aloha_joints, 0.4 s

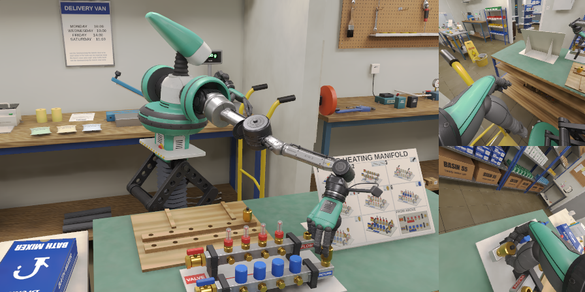R joints -4 77 31 18 27 -84 89, 11 -876 109, -1 1 -100, -94 -33 1, 22, tips 11 27 123, 24 66 125, 6 63 124, -10 43 56, -22 42 51. L joints 45 45 -33 129 89 -76 27, 335 24 263, -38 -38 -84, -66 75 -3, 96, tips 15 12 123, 21 -106 124, 4 -106 125, -13 -107 122, -28 -104 102. Torso joints 296. Base. Camera -765 -1533 724, 51 80 -31, 84 -54 1
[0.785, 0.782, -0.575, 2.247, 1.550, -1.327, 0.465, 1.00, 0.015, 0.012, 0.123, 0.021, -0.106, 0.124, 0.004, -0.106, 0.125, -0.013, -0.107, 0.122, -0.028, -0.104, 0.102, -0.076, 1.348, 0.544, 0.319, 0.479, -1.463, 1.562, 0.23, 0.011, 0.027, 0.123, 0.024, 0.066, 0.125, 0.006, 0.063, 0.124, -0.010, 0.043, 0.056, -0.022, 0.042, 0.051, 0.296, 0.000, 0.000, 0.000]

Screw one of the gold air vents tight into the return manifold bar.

[0.792, 0.775, -0.580, 2.244, 1.547, -1.330, 0.469, 1.00, 0.015, 0.012, 0.123, 0.021, -0.106, 0.124, 0.004, -0.106, 0.125, -0.013, -0.107, 0.122, -0.028, -0.104, 0.102, 0.062, 1.375, 0.360, 0.252, 0.532, -1.442, 1.573, 0.07, 0.030, 0.059, 0.110, 0.021, 0.047, 0.119, 0.005, 0.053, 0.120, -0.010, 0.043, 0.056, -0.021, 0.041, 0.051, 0.295, 0.000, 0.000, 0.000]
